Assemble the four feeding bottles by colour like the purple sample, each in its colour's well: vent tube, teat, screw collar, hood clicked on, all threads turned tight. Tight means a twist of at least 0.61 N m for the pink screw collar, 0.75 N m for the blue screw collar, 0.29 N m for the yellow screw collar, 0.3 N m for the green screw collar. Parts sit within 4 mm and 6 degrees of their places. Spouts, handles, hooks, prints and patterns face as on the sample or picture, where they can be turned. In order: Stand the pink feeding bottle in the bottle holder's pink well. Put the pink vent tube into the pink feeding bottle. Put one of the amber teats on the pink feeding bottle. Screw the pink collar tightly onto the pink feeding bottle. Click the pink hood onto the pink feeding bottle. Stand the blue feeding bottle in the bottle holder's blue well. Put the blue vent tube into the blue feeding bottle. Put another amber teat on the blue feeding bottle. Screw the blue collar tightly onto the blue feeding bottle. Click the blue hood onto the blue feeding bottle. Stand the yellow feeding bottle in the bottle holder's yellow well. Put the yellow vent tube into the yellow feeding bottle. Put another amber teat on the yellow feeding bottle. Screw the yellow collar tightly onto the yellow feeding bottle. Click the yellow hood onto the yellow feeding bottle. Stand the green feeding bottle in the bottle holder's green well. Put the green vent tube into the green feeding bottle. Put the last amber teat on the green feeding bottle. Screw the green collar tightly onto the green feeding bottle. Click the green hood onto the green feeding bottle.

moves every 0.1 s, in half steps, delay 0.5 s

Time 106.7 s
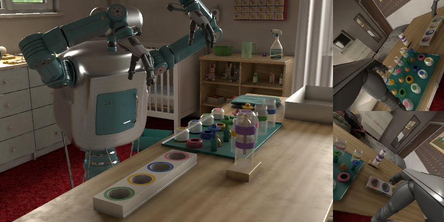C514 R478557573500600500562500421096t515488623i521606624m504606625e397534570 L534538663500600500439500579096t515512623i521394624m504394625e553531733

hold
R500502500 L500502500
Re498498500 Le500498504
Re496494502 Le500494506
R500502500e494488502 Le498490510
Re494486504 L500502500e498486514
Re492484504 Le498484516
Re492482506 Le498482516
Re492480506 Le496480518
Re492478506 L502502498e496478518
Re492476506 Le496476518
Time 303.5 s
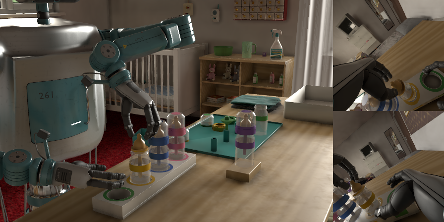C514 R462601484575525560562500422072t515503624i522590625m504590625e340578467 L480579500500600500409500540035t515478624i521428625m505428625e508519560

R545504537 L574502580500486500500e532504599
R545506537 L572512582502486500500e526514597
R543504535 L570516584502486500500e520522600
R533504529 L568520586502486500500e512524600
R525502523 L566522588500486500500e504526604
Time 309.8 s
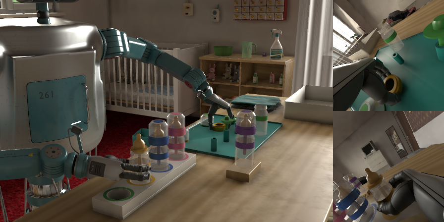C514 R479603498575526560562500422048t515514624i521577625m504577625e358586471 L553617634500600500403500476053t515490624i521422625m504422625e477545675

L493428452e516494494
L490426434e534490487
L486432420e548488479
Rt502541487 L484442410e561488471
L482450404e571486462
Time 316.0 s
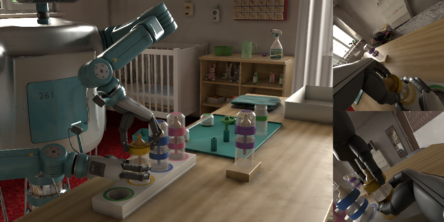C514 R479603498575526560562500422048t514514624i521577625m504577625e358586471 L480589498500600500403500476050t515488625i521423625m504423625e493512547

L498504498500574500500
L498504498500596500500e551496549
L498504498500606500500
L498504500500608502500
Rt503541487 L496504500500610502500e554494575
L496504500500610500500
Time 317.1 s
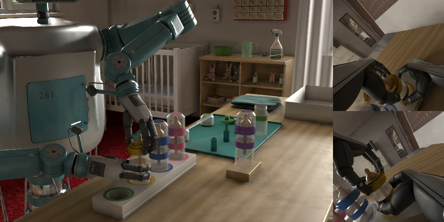C514 R479603498575526560562501422048t515514624i521577625m504577625e358586471 L479589498500600500441500581050t515489625i521424625m504423625e508509565

L500504502500550500500e492484498
L502504500500548500500e512524506
L502504500500550500500e530566517
L500504500500552500500e536592519
L500504500500552502500e528596513
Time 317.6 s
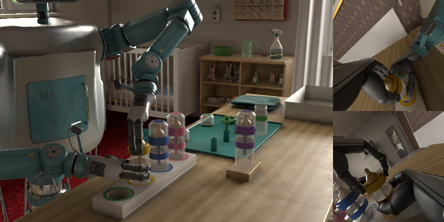C514 R479603498575526560562500422048t515514624i521577625m504577625e358586471 L479589498500600500513500599050t515489625i521424625m504423625e514506577

L500504502500560502500e516598500
L500504502500582500500e501600478
L502504502500600500500
L502504504500608502500
L502504502500602502500
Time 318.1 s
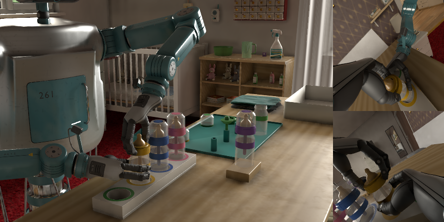C514 R479603498576526560562500422048t515514624i521577625m504577625e358586471 L479589499501600500555500583050t515489625i521424625m504423625e518515580

L500504502500582500500e462508433
L500504500500556500500
L500502500500528500500t500469494m501510498
hold
hold
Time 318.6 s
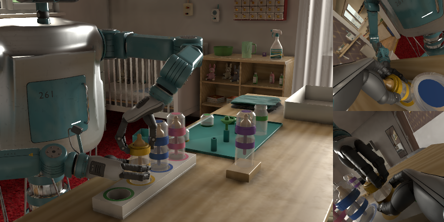C514 R479603498576526560562500422048t515514624i521577625m504577625e358586471 L479589499500600500598500519050t516489625i521424625m504423625e517535572

L500504500t500474495i499517496m501509498
L500506500t500489499i500507499m500504499
Lt500501500i500499500m499500500
Lt500501500m500499500
Lt500501500i500498500m500498500
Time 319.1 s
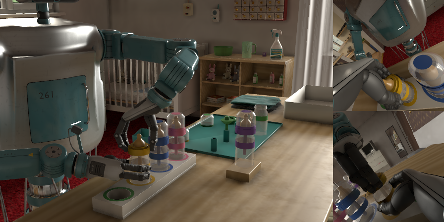C514 R479603498575526560562500422048t515514624i521577625m504577625e358586471 L479589500500600500599500485050t515489625i521424625m504423625e511536562

L500504498500496500500t500501500i500498500m500497500
L500502498500478500500t500503500i500495500m500495500
L498498500500456500500t500507500i500490500m500491500
L500498500500428500500t500505500e537488561
L500498498500406500500t500501500i500495500
L500498496500396500500
L498498496500398500500e523448559
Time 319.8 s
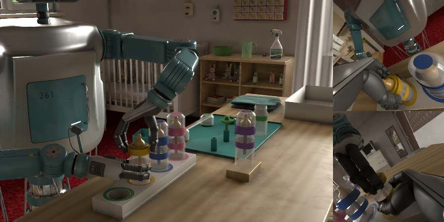C514 R479603498575526560562500422048t515514624i521577625m504577625e358586471 L479590499500600500599500488057t515492624i521421625m504420625e511537562

L498498498498410502500
L498498498498422502500e502436520
L500502498500428502500e498454508
L500500498500428502500e498482502
L500498498500426502500
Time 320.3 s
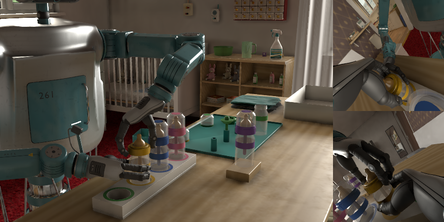C514 R479603498575526560563500422048t515514624i521577625m504577625e358586471 L479590499501600501581499559069t515496624i521412625m504412625e519533576

L502498498500420500500
L502500496500410500500
L502498494498398500500
L502498496498392500500e468506427
L504498498500392500500
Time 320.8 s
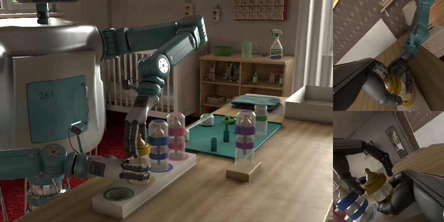C514 R479603498575526560562500422048t515514624i521577625m504577625e358586471 L479590499500600501523499597069t516495624i521412625m504412625e520521582

L504500498500392498500e450506417
L502502500500392498500
L502500500502392500500e444518427
L502502502502396500500e443498437
L500500502502414500500e447476451
